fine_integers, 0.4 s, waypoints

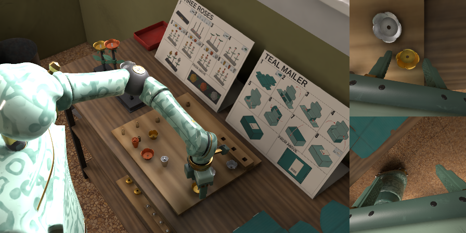R 521 -355 226, 0 0 -100, 0 -100 0, 110. L 502 134 35, 0 0 -100, 12 -99 0, 63. Base. Camera 312 -566 1127, 11 67 -73, 99 -17 -1
52128,-35541,22557,-31416,3,16,11000,50158,13426,3519,-31349,-1864,-10,6339,0,0,0

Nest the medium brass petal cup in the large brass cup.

52129,-35544,22552,-31417,2,7,11000,50147,13434,3506,-31367,-1866,-135,607,-13,-31,1
